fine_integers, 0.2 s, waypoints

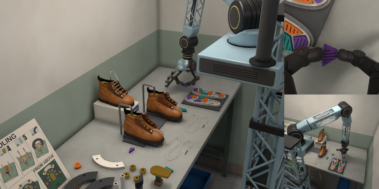R 511 -354 63, 5 2 -100, 88 48 5, 23, tips 0 -26 158, 30 112 167, 0 20 160, -30 112 167. Camera -323 1329 945, 51 -74 -45, -83 -55 -3
51145,-35385,6289,15857,26735,643,2266,0,-2601,15830,3034,11233,16677,0,1995,16032,-3034,11210,16660

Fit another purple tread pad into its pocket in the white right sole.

46792,-37695,6272,10385,29439,846,792,0,-2393,15722,3034,11223,16685,0,1674,15848,-3034,11181,16711
